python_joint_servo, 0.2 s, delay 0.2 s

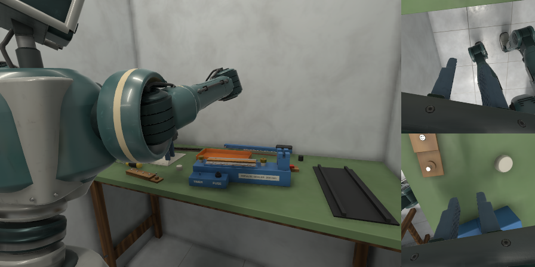R joints 102 27 -109 101 -90 74 -3, 470 -96 103, 13 -4 -99, 96 -24 13, 25. L joints 121 40 -112 125 -71 77 -136, 347 130 185, 0 1 -100, -56 -83 0, 33. Torso joints 361. Base. Camera -320 -404 391, 95 20 -23, 19 -98 -6
right.servo_j([1.773, 0.477, -1.909, 1.759, -1.573, 1.300, -0.054])
right.gripper.move(0.025)
left.servo_j([2.104, 0.691, -1.948, 2.174, -1.241, 1.338, -2.369])
left.gripper.move(0.033)
torso.move(0.361)
base.move(0.000, 0.000, 0.000)

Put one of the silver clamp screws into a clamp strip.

right.servo_j([1.651, 0.139, -1.851, 1.420, -1.499, 1.318, 0.006])
left.servo_j([2.104, 0.692, -1.948, 2.175, -1.241, 1.338, -2.369])
